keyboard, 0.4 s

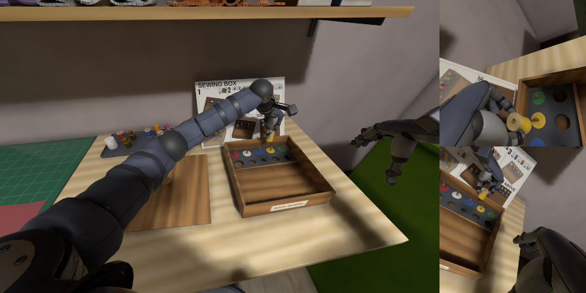R 363 274 257, 0 100 0, 0 0 100, 96, tips 15 -12 123, 21 106 124, 4 106 125, -13 107 122, -28 104 102. L 210 386 512, -1 100 -1, -75 -1 -66, 13, tips 15 -28 124, 15 -66 125, 6 -45 63, -10 -42 56, -22 -42 51. Base. Head 20 42. Camera 1310, 0 67 74, 100 0 0

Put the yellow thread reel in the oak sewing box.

L> d18 f32 w4 e1 x13
